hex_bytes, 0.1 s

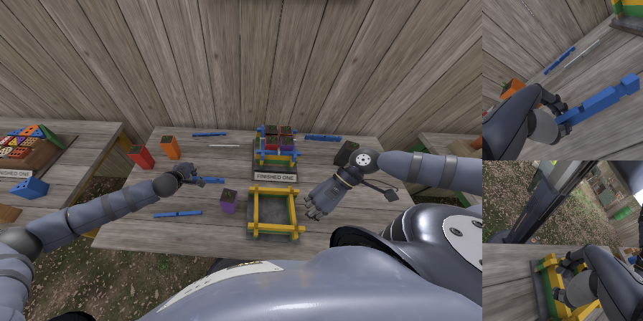R 252 548 179, -10 99 5, -73 -4 -69, 23, tips 15 28 125, 24 66 125, 6 65 125, -10 40 66, -21 39 60. L -214 625 347, 0 99 11, -1 11 -99, 9, tips 14 -34 124, 24 -58 126, 6 -59 125, -11 -42 56, -22 -41 51. Base. Camera 701, 0 82 58, 100 0 0

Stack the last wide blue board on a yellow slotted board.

8008008007FA7FE802C3F800800800800800800800800800800800800800800800800800800800800800FFF80080080080080080080080080080080080080080080081680081B
